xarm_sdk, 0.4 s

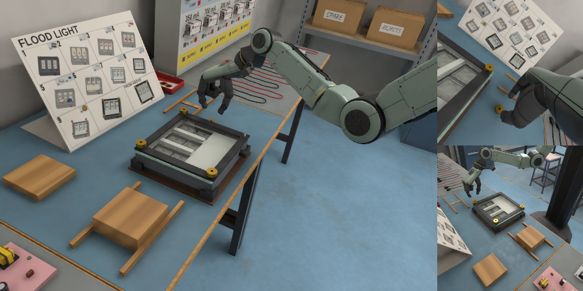R 738 -116 60, 0 0 -100, 98 18 0, 22, tips 20 28 148, 20 85 150, 8 53 89, -13 49 79. Base. Camera 215 692 576, 42 -71 -57, -80 -58 13
arm.set_servo_cartesian([738.0, -115.6, 59.9, 180.0, -0.2, 100.1])
arm.set_gripper_position(160)
arm.move_thumb(19.6, 27.9, 148.3)
arm.move_index(19.6, 84.5, 150.1)
arm.move_middle(8.3, 52.7, 89.4)
arm.move_ring(-13.4, 48.6, 79.3)
base.move(0.0, 0.0, 0.0)

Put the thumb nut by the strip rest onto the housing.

arm.set_servo_cartesian([737.6, -114.7, 47.0, 179.9, -0.2, 100.1])
arm.set_gripper_position(161)
arm.move_thumb(19.8, 27.8, 148.3)
arm.move_index(19.3, 84.7, 150.0)
arm.move_middle(8.2, 52.7, 89.4)
arm.move_ring(-13.4, 48.6, 79.4)
